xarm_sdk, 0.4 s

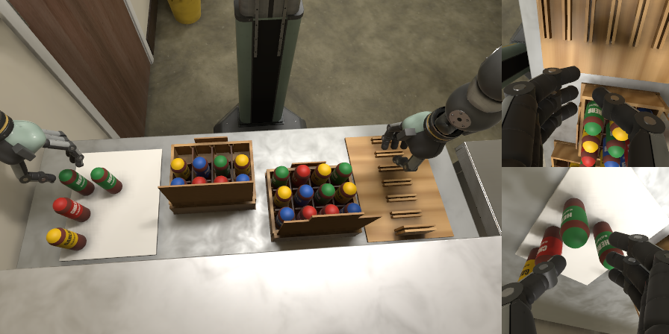R 478 -545 160, 10 19 -98, -69 72 7, 43, tips 0 -30 144, 23 33 146, 0 30 147, -23 33 146. L 500 228 172, -16 0 -99, 99 -2 -16, 15, tips 0 17 145, 23 -15 146, 0 -15 146, -23 -15 146. Base. Camera 767 -141 769, -39 4 -92, 8 100 1
right.set_servo_cartesian([477.6, -545.2, 159.8, 176.1, 11.6, -136.6])
right.set_gripper_position(291)
right.move_thumb(0.0, -30.5, 144.2)
right.move_index(23.0, 33.0, 146.2)
right.move_middle(0.0, 30.3, 146.6)
right.move_ring(-23.0, 33.5, 146.3)
left.set_servo_cartesian([500.1, 228.5, 171.8, -171.1, 0.1, 88.6])
left.set_gripper_position(98)
left.move_thumb(0.0, 16.9, 144.7)
left.move_index(23.0, -14.6, 146.1)
left.move_middle(0.0, -15.4, 146.4)
left.move_ring(-23.0, -15.3, 146.2)
base.move(0.0, 0.0, 0.0)

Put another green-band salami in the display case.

right.set_servo_cartesian([479.1, -561.0, 157.2, 176.4, 11.4, -136.7])
right.set_gripper_position(325)
right.move_thumb(0.0, -34.1, 144.5)
right.move_index(23.0, 32.1, 146.7)
right.move_middle(0.0, 32.0, 147.5)
right.move_ring(-23.0, 31.7, 146.8)
left.set_servo_cartesian([500.0, 228.7, 171.8, -171.1, 0.1, 88.6])
left.set_gripper_position(101)
left.move_thumb(0.0, 16.6, 144.6)
left.move_index(23.0, -14.5, 146.2)
left.move_middle(0.0, -15.5, 146.4)
left.move_ring(-23.0, -15.4, 146.1)
base.move(-0.1, -0.1, 0.0)
